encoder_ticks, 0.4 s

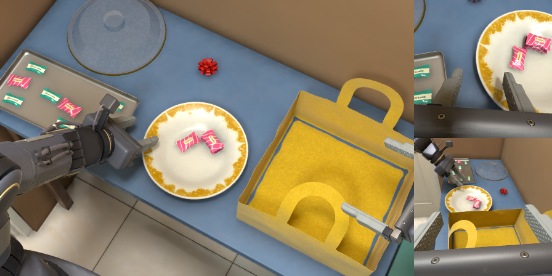R joints 28 25 13 72 42 93 66, 503 -232 289, 7 93 -37, 99 -1 17, 110. L joints -67 33 -74 140 -44 -25 -138, 433 182 64, 70 -10 -71, -14 -99 1, 54. Torso joints 359. Camera 98 -222 1124, 34 25 -91, 58 -81 0
2372,2333,2201,2863,2526,3111,2800,110,1287,2426,1202,3645,1548,1765,474,54,359

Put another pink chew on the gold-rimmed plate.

2372,2333,2200,2863,2526,3110,2800,110,1273,2366,1022,3728,1529,1745,416,54,359
